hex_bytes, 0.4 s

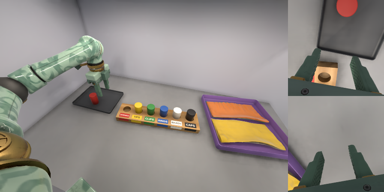R 402 380 54, 1 100 0, -39 1 -92, 45. L -205 366 460, 0 100 0, 30 0 95, 54. Base. Head 32 41. Camera 1288, 0 66 75, 100 0 0

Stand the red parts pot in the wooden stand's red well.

800800800800800800986AB77FE83F800800800825800800800800800
